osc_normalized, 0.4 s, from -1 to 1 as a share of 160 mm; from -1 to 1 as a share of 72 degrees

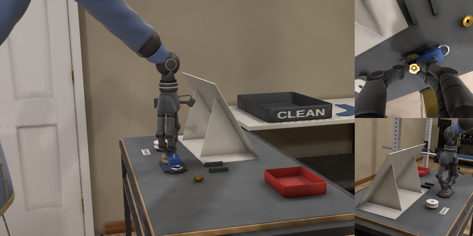R 700 118 87, 0 -1 -100, -30 -96 1, 16, tips 0 -22 177, 15 16 177, -15 17 178. Camera 720 -1333 464, 0 98 -20, 100 -1 -3

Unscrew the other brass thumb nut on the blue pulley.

[0.001, -0.001, 0.000, 0.000, 0.002, 0.588, 0.99, 0.000, 0.000, 0.000, 0.000, 0.000, 0.000, 0.000, 0.000, 0.000]
